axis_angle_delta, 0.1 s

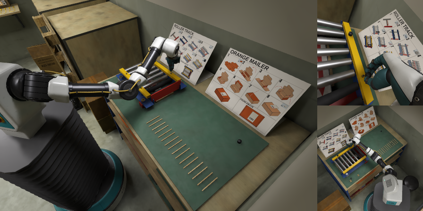R 562 -587 143, 0 0 -100, 100 5 0, 9, tips 16 33 124, 24 57 125, 7 59 125, -11 43 56, -22 42 51. Base. Camera -326 -749 757, 66 20 -73, 22 -97 -6

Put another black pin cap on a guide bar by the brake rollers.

position: 0.1 0.2 -0.7; rotation: -0.56 -0.82 0.09 0.1; gripper: 0.0; thumb: 0.1 1.2 -0.4; index: -0.2 -0.6 -0.2; middle: -0.1 -0.7 -0.3; ring: 0.0 0.0 0.0; little: 0.0 0.0 0.0
base: 0.0 0.0 0.0
